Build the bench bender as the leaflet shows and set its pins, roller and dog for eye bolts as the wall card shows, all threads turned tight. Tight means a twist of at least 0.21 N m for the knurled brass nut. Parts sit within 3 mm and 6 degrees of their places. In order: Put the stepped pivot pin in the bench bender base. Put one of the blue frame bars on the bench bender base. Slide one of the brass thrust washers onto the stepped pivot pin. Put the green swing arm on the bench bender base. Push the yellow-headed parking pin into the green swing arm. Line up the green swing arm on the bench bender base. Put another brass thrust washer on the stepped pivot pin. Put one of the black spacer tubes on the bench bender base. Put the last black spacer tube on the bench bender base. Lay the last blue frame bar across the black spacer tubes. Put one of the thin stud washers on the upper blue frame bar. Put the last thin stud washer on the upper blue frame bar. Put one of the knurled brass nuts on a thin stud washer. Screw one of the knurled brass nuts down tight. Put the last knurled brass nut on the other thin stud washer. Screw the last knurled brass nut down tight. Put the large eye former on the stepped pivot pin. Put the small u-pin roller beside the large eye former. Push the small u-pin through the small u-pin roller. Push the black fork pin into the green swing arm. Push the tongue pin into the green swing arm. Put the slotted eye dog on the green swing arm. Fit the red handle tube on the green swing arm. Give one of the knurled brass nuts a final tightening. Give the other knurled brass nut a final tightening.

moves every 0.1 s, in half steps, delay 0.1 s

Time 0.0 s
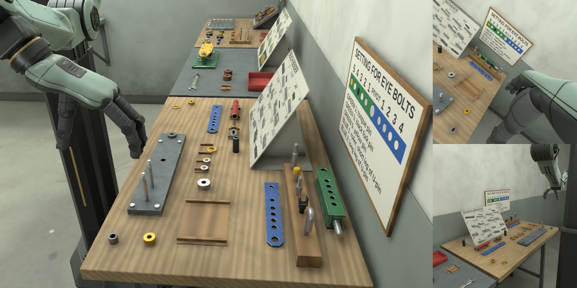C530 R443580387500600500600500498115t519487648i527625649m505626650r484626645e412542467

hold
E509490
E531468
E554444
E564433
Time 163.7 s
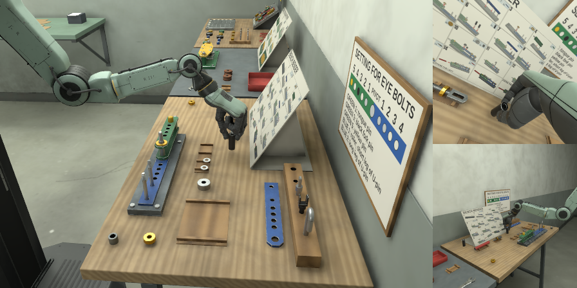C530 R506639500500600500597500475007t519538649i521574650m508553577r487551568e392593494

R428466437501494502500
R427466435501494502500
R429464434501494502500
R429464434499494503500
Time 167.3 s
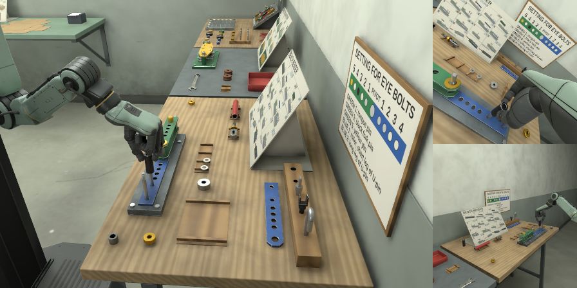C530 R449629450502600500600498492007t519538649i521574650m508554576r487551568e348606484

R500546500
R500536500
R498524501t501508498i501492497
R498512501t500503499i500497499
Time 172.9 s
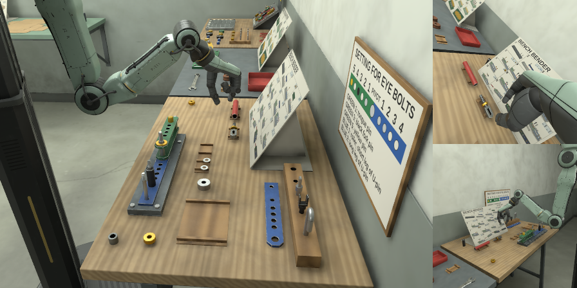C530 R501618526502600502590497543016t520532649i520580650m508552589r487548579e401606506

R514494520496502499500
R533490544494504499500
R549486566490504498500
R560482579489506495500
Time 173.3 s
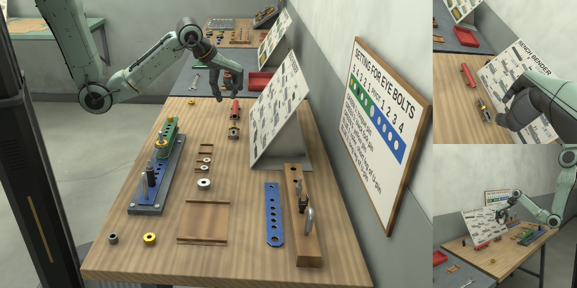C530 R506616532503600498591498542016t520532649i520580650m508552589r487548579e408604508

R563480584487508495500
R563478586487508495500
R565478586489506495500
R565480586489506495500
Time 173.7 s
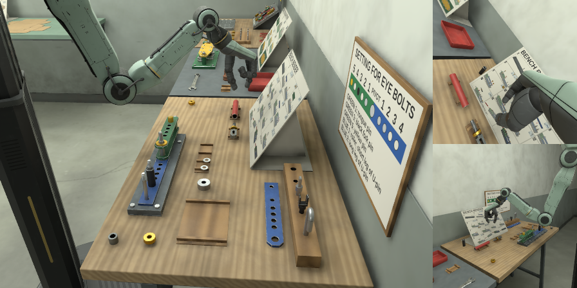C530 R519612548505599489593499537016t520532649i520580650m508552589r487548579e421601516

R565480586487506495500
R563480584487506495500
R565478584489508493500
R565480584489508493500
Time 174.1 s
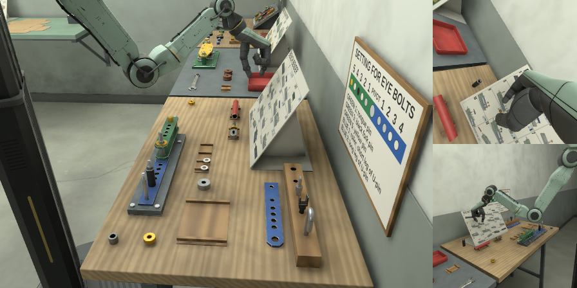C530 R533608567506597479595501532016t520532649i520580650m508552589r487548579e436592530

R560484581489506493500
R557488576489504495500
R547520557493504496500
R531564536497504495500
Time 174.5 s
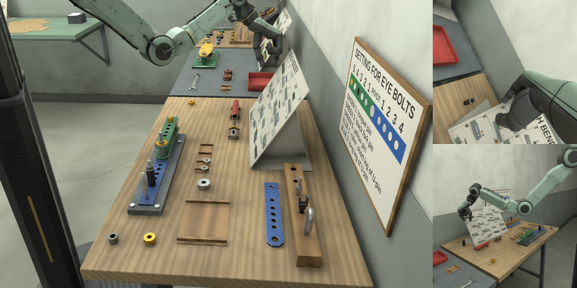C530 R547604585508595469596501527016t520532649i520580650m508552589r487548579e448578545

R515594518
R505602503500500498500
R501594496
R499578496
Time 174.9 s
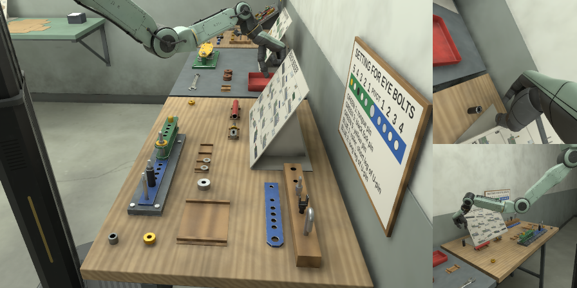C530 R551624590508594467597501525016t520532649i520580650m508552589r487548579e449576548

R499558496
R498538498
R500520498
hold
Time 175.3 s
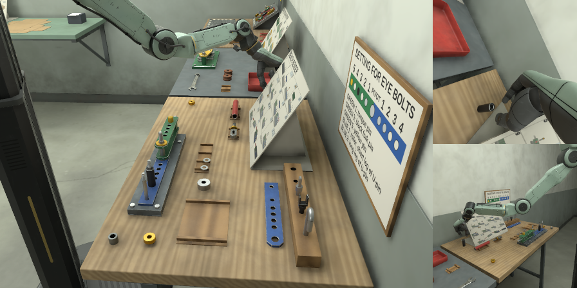C530 R551635590509594467597500525016t520532649i520580650m508552589r487548579e448576547

hold
hold
hold
hold
R499514506
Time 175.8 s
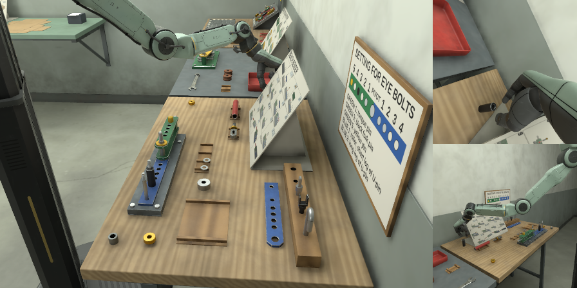C530 R551636590509594467597500525016t520532649i520580650m508552589r487548579e448577547

R497530512498498500500
R497532512
R498528508
R499522504
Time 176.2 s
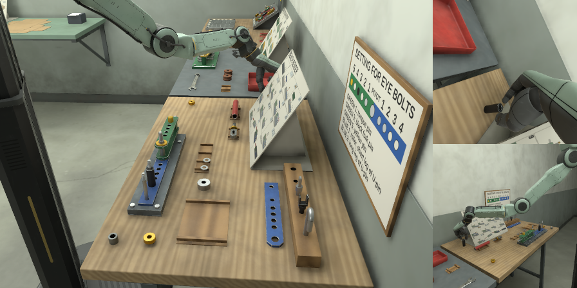C530 R551641592509594466597500526016t520532649i520580650m508552589r487548579e449575549

R500516502
R500508500
hold
R500500500
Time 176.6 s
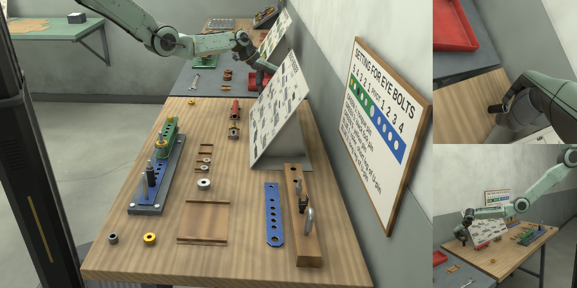C530 R551644592509594466596500526016t520532649i520580650m508552589r487548579e449574549

Rt500501500i500497500
Rt500505500i501493500
hold
Rt500505500i501493500
Rt500504500i500498500
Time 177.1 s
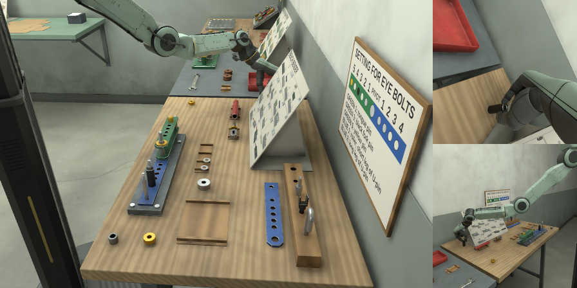C530 R551644592509594467596500526009t520536649i521575651m508552589r487548579e449574549

Rt500501500i500496499
Rt501506498i501493497m500500498r500500498
Rt501509497i502489496m500500496r500500496
Rt501511497
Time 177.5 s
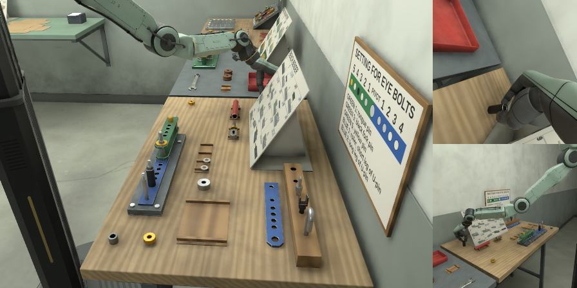C530 R551644592509594467596500526008t520536649i521573650m508553588r487548578e449574549

Rm500500496r500500496
Rm500500496r500500497
Rm500500496r500500497
Rm500500496r500501497
